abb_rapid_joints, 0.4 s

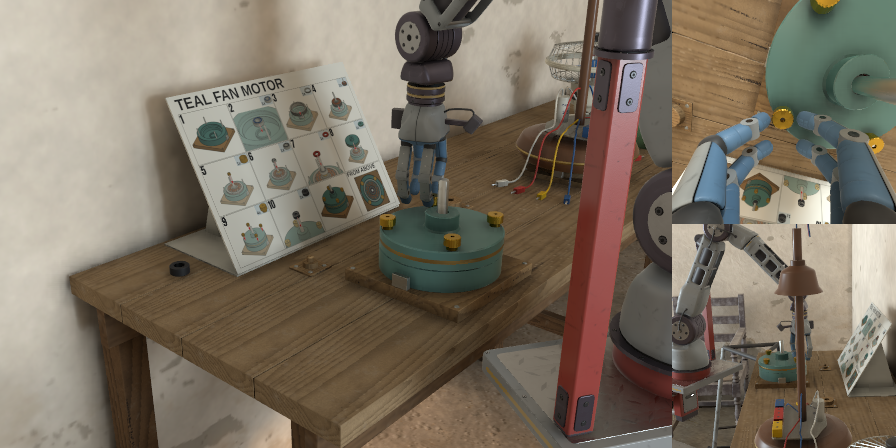R joints -22 19 117 0 43 -121, 747 177 111, 1 0 -100, -80 60 -1, 29, tips 18 -22 147, 18 22 147, -18 22 147, -18 -22 147. Torso joints 298. Base. Camera -348 608 530, 90 -23 -38, -26 -97 0
MoveAbsJ [-22.2,19.2,117.0,-0.1,43.3,-120.6], vmax, fine, tool0;
g_MoveTo 28.6;
Set_thumb [18.4,-22.3,146.8];
Set_index [18.4,22.3,146.6];
Set_middle [-18.4,21.9,146.7];
Set_ring [-18.4,-21.7,146.7];
Set_torso [297.9];
Set_base [0.0,0.0,0.0];

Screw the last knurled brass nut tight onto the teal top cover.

MoveAbsJ [-23.2,18.0,119.0,0.0,42.5,-167.4], vmax, fine, tool0;
g_MoveTo 28.2;
Set_thumb [18.4,-22.2,146.8];
Set_index [18.4,22.4,146.8];
Set_middle [-18.4,22.3,146.8];
Set_ring [-18.4,-20.9,145.9];
